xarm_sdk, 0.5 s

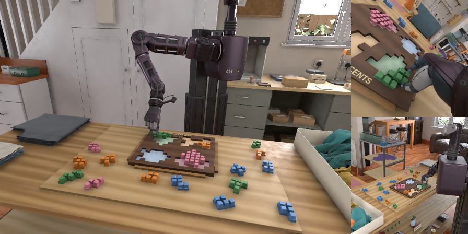R 203 -460 45, 1 2 -100, 82 -57 0, 17, tips 12 18 104, 13 57 105, 6 38 53, -9 36 47, -18 35 43. Base. Camera 992 -727 444, -85 39 -36, 41 91 3
arm.set_servo_cartesian([202.8, -459.8, 44.8, 180.0, -1.4, 55.6])
arm.set_gripper_position(176)
arm.move_thumb(11.7, 18.1, 104.1)
arm.move_index(12.7, 56.7, 105.2)
arm.move_middle(5.7, 38.1, 53.0)
arm.move_ring(-8.8, 35.6, 47.2)
arm.move_little(-18.2, 34.8, 42.8)
base.move(0.0, 0.0, 0.0)

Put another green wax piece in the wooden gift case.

arm.set_servo_cartesian([201.8, -459.5, 34.5, 180.0, -1.4, 55.5])
arm.set_gripper_position(14)
arm.move_thumb(12.4, 29.9, 101.3)
arm.move_index(13.8, 45.6, 102.9)
arm.move_ring(-9.0, 35.8, 47.0)
arm.move_little(-17.6, 34.1, 43.4)
